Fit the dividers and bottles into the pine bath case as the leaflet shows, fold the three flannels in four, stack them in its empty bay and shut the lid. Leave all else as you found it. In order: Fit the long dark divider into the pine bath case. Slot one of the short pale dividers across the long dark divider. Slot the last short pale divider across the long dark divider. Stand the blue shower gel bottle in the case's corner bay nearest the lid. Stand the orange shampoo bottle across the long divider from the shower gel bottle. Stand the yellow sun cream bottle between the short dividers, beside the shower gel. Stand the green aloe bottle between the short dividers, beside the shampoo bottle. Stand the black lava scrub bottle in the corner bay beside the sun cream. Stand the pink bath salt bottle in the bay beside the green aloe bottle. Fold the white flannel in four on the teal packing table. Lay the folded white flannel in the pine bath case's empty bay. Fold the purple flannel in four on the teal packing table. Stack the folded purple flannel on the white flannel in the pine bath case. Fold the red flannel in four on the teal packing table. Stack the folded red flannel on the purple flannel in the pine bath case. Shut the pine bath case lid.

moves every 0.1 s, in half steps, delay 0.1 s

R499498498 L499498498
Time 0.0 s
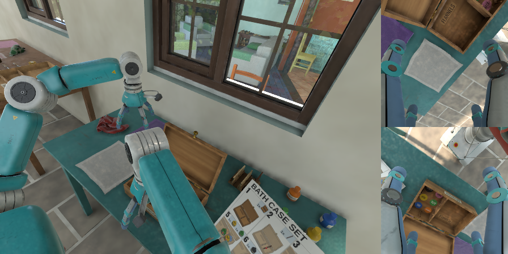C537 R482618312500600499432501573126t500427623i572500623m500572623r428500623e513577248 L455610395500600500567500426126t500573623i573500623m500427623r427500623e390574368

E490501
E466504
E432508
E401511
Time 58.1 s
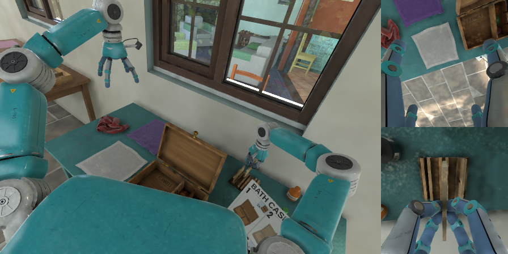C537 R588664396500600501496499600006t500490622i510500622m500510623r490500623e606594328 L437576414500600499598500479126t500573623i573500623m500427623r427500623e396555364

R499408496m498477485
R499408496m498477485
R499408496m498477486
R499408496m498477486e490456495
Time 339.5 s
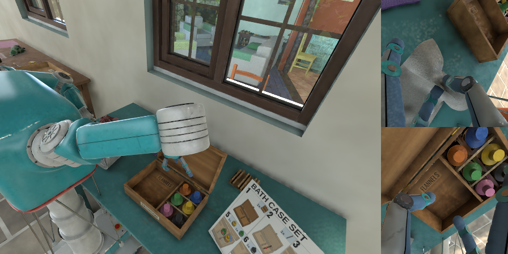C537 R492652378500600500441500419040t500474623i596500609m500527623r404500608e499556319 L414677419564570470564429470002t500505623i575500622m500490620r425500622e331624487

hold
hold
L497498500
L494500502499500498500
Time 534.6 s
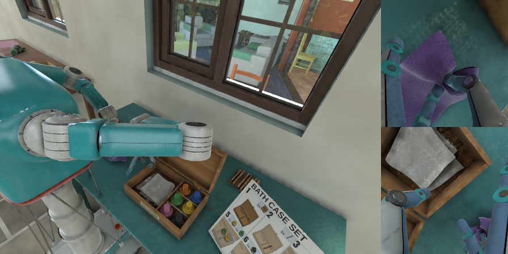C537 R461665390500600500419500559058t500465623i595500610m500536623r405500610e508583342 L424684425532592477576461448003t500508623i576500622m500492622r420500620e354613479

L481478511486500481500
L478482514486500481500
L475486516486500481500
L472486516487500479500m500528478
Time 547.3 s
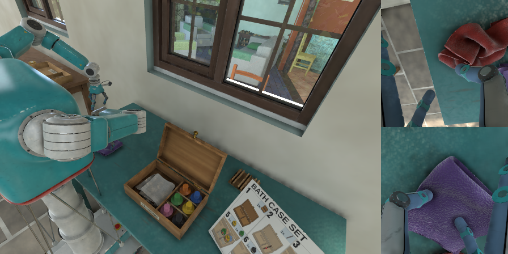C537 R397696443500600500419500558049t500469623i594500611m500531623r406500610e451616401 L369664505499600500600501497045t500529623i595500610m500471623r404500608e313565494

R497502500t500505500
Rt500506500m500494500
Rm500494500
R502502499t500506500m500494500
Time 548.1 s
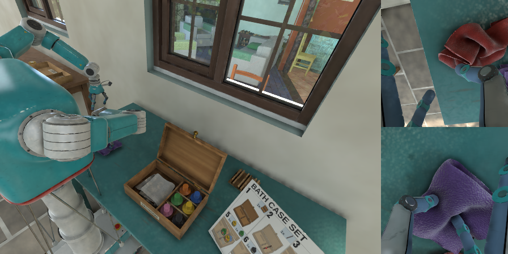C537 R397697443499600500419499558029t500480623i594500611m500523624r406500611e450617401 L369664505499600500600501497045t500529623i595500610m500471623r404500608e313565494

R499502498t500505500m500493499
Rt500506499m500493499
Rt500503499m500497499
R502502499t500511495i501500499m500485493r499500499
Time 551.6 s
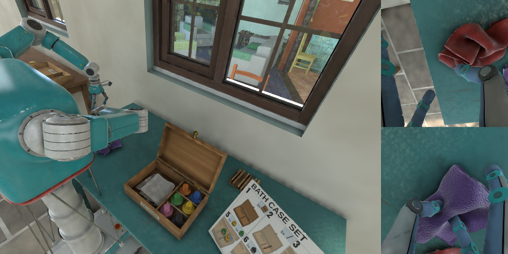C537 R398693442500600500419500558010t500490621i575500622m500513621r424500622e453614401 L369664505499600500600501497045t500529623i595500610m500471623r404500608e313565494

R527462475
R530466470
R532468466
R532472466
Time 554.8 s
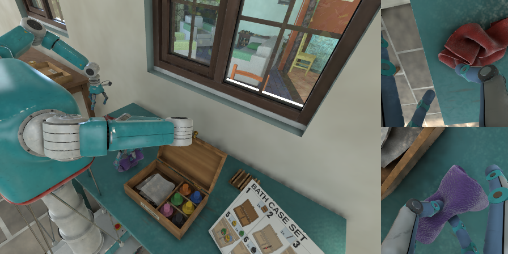C537 R438678406501600500419501559010t500490621i575500622m500513621r424500622e496600370 L369664505499600500600501497045t500529623i595500610m500471623r404500608e313565494

E445471
hold
hold
hold
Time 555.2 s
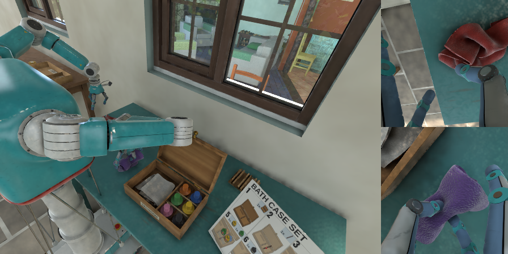C537 R438678406501600500419501559010t500490621i575500622m500513621r424500622e496600370 L369664505499600500600501497045t500529623i595500610m500471623r404500608e313565494

hold
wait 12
R501498498
R504498495
R509498492
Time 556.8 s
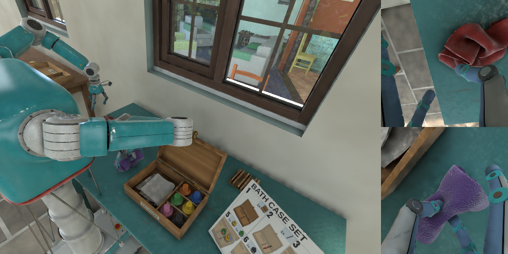C537 R439678406501600500419501559010t500490621i575500622m500513621r424500622e496600370 L369664505499600500600501497045t500529623i595500610m500471623r404500608e313565494

R513498487502502501500
R518498485
R521498482
R523500480
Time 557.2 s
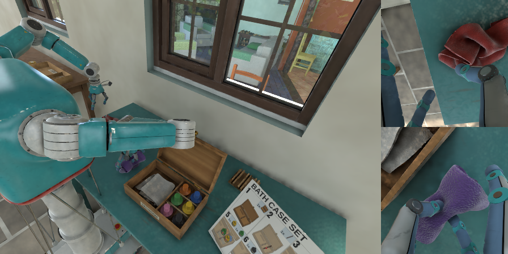C537 R442678403501600500420500560010t500490621i575500622m500513621r424500622e498599367 L369664505499600500600501497045t500529623i595500610m500471623r404500608e313565494

R524500478
R526500477
R526500477499500502500
R526500479
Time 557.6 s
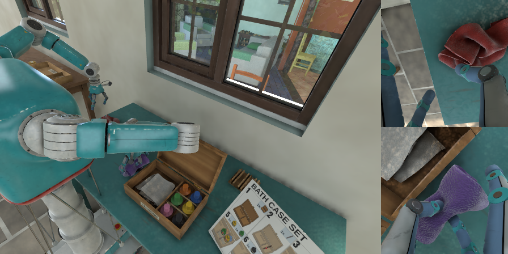C537 R447679399500600500420500560010t500490621i575500622m500513621r424500622e501598361 L369664505499600500600501497045t500529623i595500610m500471623r404500608e313565494

R526500479
R526498479
R526498477e512482470
R526500477
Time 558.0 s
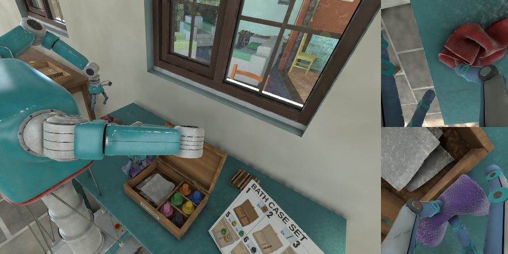C537 R453679394499600500420499560010t500490621i575500622m500513621r424500622e504595353 L369664505499600500600501497045t500529623i595500610m500471623r404500608e313565494

R528500478
R528504478
R528506478m500474482
R526508477
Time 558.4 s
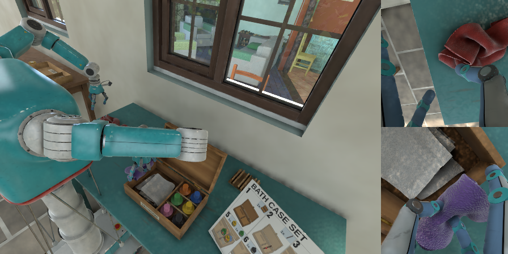C537 R459679390499600500420499560010t500490621i575500622m500513621r424500622e506592347 L369664505499600500600501497045t500529623i595500610m500471623r404500608e313565494

R526508479501500498500
R525510481
R525510481
R523510482
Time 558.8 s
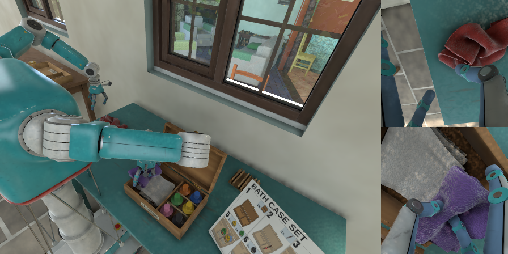C537 R464682386500600500420500560010t500490621i575500622m500513621r424500622e507591341 L369664505499600500600501497045t500529623i595500610m500471623r404500608e313565494

R520510483
R515510486
R512508489
R509504492
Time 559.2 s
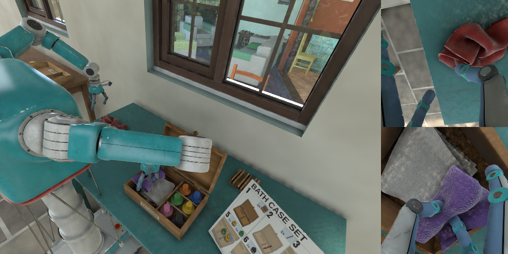C537 R469685383500600500420500560010t500490621i575500622m500513621r424500622e507591336 L369664505499600500600501497045t500529623i595500610m500471623r404500608e313565494

R506502496
hold
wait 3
R499498497
R501498496
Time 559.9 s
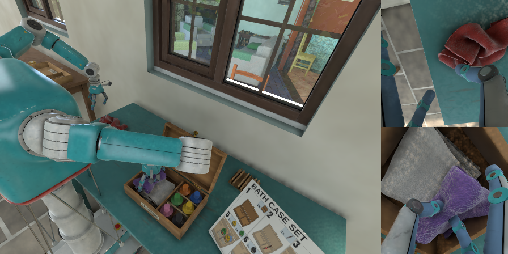C537 R470685382500600500420500560010t500490621i575500622m500513621r424500622e507591335 L369664505499600500600501497045t500529623i595500610m500471623r404500608e313565494

R504498495
R506500494
R507500492
R508500490
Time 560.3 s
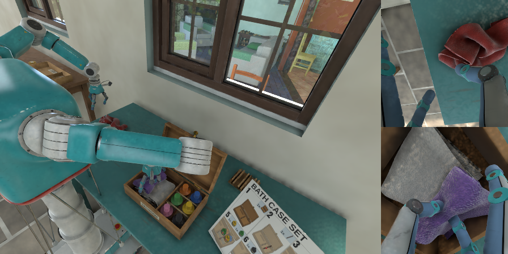C537 R471686381500600500420500560010t500490621i575500622m500513621r424500622e507590334 L369664505499600500600501497045t500529623i595500610m500471623r404500608e313565494

R508500490
R507502492
R507502492
R509504492
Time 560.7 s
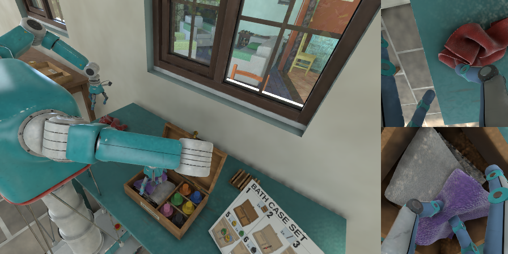C537 R472687379500600500420500560010t500490621i575500622m500513621r424500622e507590332 L369664505499600500600501497045t500529623i595500610m500471623r404500608e313565494

R508504494
R506504494
R506506494
R506508496
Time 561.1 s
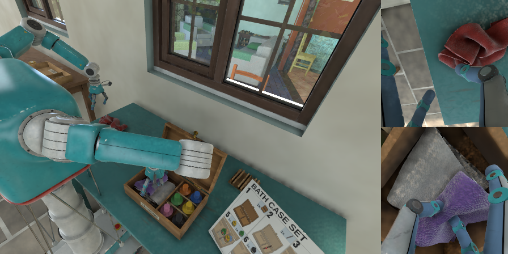C537 R474688378500600500420500560010t500490621i575500622m500513621r424500622e507590331 L369664505499600500600501497045t500529623i595500610m500471623r404500608e313565494

R503508497
R501508496
R500496500
R498492499
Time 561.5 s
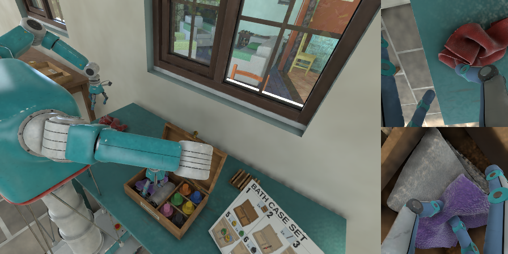C537 R475690378500600500420500560010t500490621i575500622m500513621r424500622e507591331 L368664505499600500600501497045t500529623i595500610m500471623r404500608e313565494

hold
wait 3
R501498498t500512493m500480489
Rt500489501m500501502
Rt500485503
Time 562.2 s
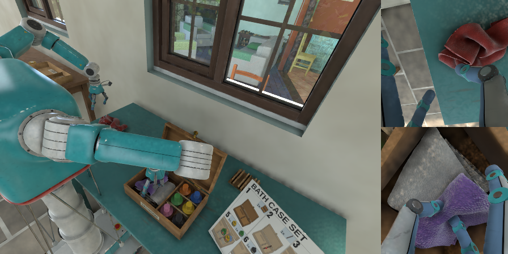C537 R474689378500600500420500560011t500489622i575500622m500513621r424500622e507590331 L369664505499600500600501497045t500529623i595500610m500471623r404500608e313565494

Rt500485503
Rt500484502
Rt500484501
Rt500485500
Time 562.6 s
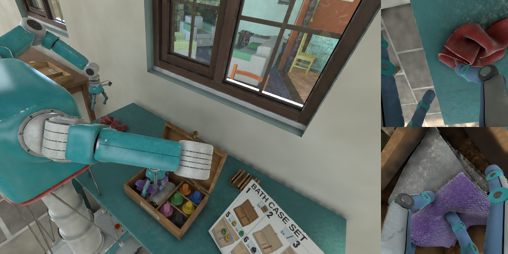C537 R475689378500600500420500560030t500470625i575500622m500513622r424500622e507590331 L369664505499600500600501497045t500529623i595500610m500471623r404500608e313565494

Rt500485499m500501501
Rt500485498
hold
hold
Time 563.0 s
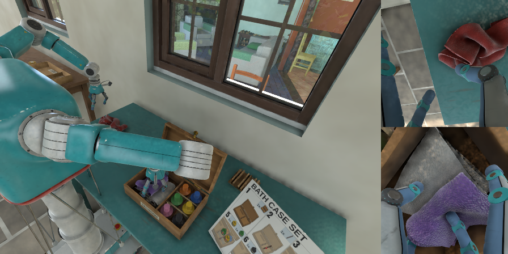C537 R475689378500600500420500560048t500451624i575500622m500512622r424500622e507590331 L369664505499600500600501497045t500529623i595500610m500471623r404500608e313565494

hold
R499496497
R499490497
R500482500
R498474499
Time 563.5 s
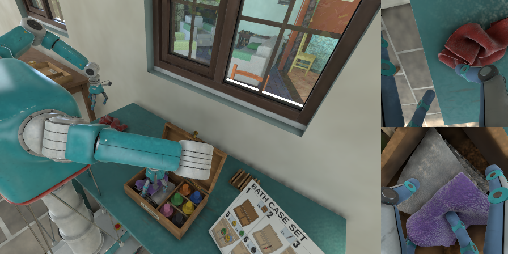C537 R474688378500600500420500560052t500447623i575500622m500513623r424500622e507590330 L369664505499600500600501497045t500529623i595500610m500471623r404500608e313565494

R497464501
R497458501
R498462499498498499500
R498468499
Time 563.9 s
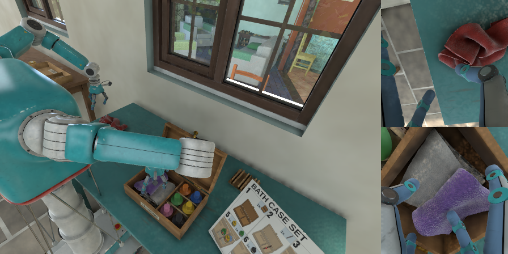C537 R474681378500600500420500560053t500447623i575500622m500514623r424500622e508586329 L369664505499600500600501497045t500529623i595500610m500471623r404500608e313565494

R498478499
R498486499
R498492499
hold
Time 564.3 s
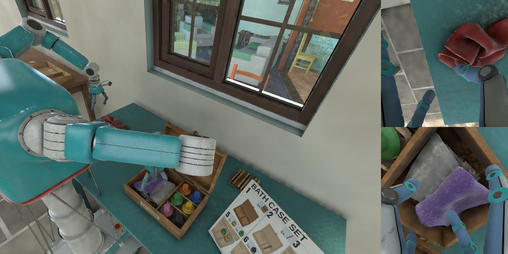C537 R474677378500600499419501559053t500447623i575500622m500514623r424500622e508583328 L369664505499600500600501497045t500529623i595500610m500471623r404500608e313565494

hold
hold
Rt500518500m500496500
hold
hold
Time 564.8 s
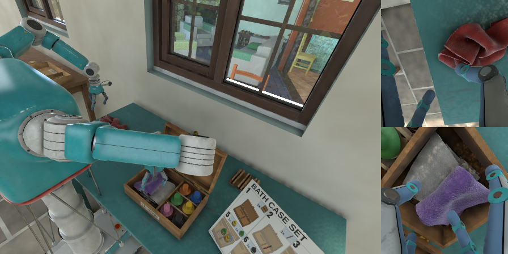C537 R474676378500600499419500559044t500455624i575500622m500513624r424500622e508583328 L369664505499600500600501497045t500529623i595500610m500471623r404500608e313565494

hold
hold
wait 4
R501500498501500503500
R503502497504500506500
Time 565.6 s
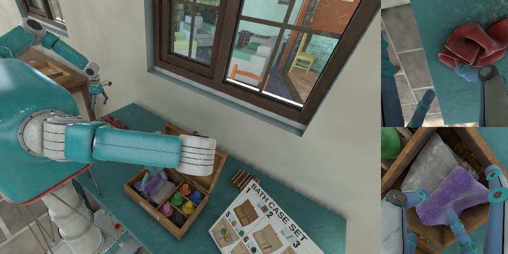C537 R474676378500600499419500559032t500465623i575500622m500510623r424500622e508583328 L369664505499600500600501497045t500529623i595500610m500471623r404500608e313565494

R506506496508500509500
R508508494511500512500
R511512491513500517500
R512518489517502520500
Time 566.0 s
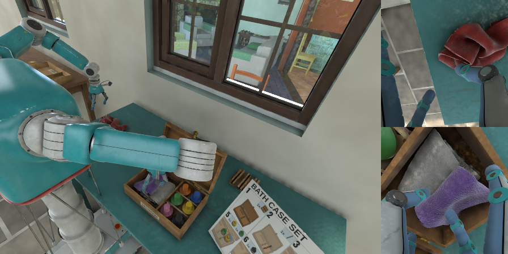C537 R475678378492600506420490559032t500465623i575500622m500510623r424500622e507582324 L369664505499600500600501497045t500529623i595500610m500471623r404500608e313565494

R511520493513502517500
R506520496511500512500
R503518497
R501516496501500503500
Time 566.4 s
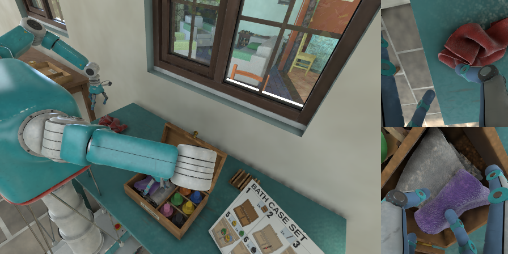C537 R477683377481597515422476558032t500465623i575500622m500510623r424500622e506582318 L369664505499600500600501497045t500529623i595500610m500471623r404500608e313565494

R500510500
R500504500
R498500499
hold
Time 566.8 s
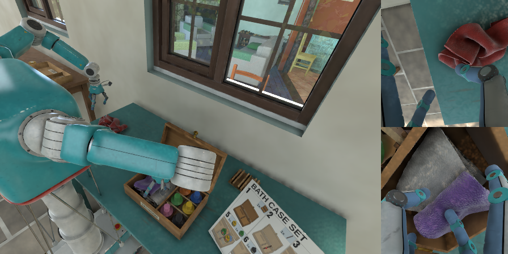C537 R477685377480597515422476558032t500465623i575500622m500510623r424500622e506584319 L369664505499600500600501497045t500529623i595500610m500471623r404500608e313565494

hold
R499498497
hold
R499500497
R498502499
R500504500
R500506500
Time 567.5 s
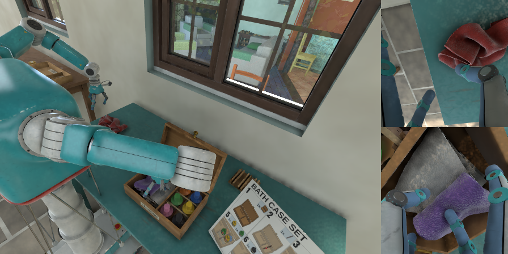C537 R477686376480597515422476558032t500465623i575500622m500510623r424500622e506584319 L369664505499600500600501497045t500529623i595500610m500471623r404500608e313565494

R499508497
R499508497
R500508500
R500508500
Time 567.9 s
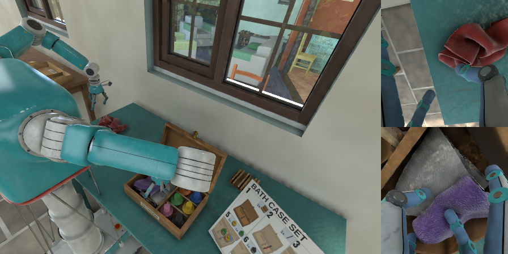C537 R477688376480597515422476558031t500465623i575500622m500509623r424500622e506586319 L369664505499600500600501497045t500529623i595500610m500471623r404500608e313565494

R498508499
R498496499
hold
hold
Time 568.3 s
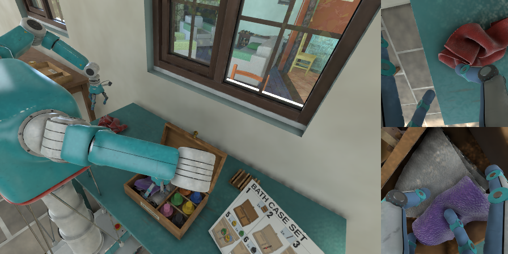C537 R477688377480597515422476558030t500465623i575500622m500508623r424500622e507586320 L369664505499600500600501497045t500529623i595500610m500471623r404500608e313565494

R501500498
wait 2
R498498499
hold
R498498499502500501500
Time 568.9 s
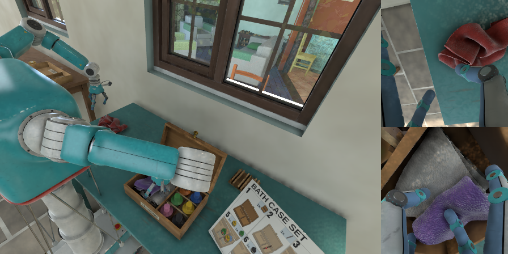C537 R477689376480597515422476558031t500465623i575500622m500509623r424500622e506586320 L369664505499600500600501497045t500529623i595500610m500471623r404500608e313565494

R498496499503500503500
R498496499504500506500
R496498499508498509500
R496500499509498511500
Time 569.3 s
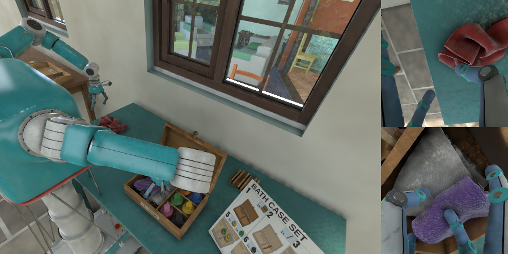C537 R477688377477596517423472557031t500465623i575500622m500509623r424500622e506586319 L369664505499600500600501497045t500529623i595500610m500471623r404500608e313565494

R498502499509500511500
R497504501508500509500
R497502501504500506500
R500500500503500505500
